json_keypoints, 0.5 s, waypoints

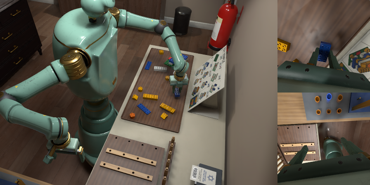R 158 -563 225, 0 0 -100, -99 -17 0, 110. L 525 142 50, 1 1 -100, 94 34 2, 31. Base. Camera 546 -927 1091, -18 68 -72, 96 28 2
{"right": {"points": [157.4, -562.6, 345.0, 221.8, -551.4, 225.2, 93.8, -573.8, 224.8]}, "left": {"points": [523.8, 140.6, 170.4, 549.1, 150.5, 50.8, 501.6, 133.1, 50.1]}, "base": [0.0, 0.0, 0.000]}

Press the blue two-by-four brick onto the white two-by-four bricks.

{"right": {"points": [157.3, -562.3, 345.2, 221.7, -551.2, 225.4, 93.7, -573.6, 225.0]}, "left": {"points": [517.6, 324.7, 205.3, 527.9, 325.5, 85.3, 507.9, 325.8, 85.2]}}
